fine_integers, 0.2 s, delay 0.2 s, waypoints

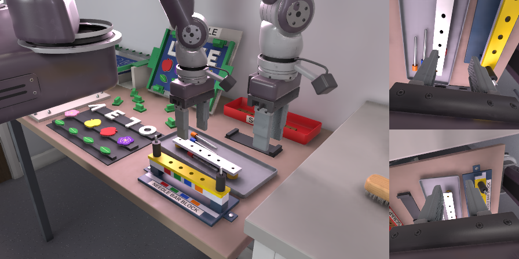R 322 -362 945, 0 0 -100, -100 0 0, 40. L 336 -161 884, 0 -1 -100, -100 5 0, 54. Base. Camera -152 -597 1239, 66 58 -48, 66 -75 1
32174,-36223,94550,-22225,22179,75,4021,33580,-16110,88450,21610,-22728,47,5354,0,0,0

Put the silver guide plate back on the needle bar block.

37111,-40122,95953,-22207,22306,40,4080,36676,-17353,83471,21449,-22928,138,5354,67,75,4
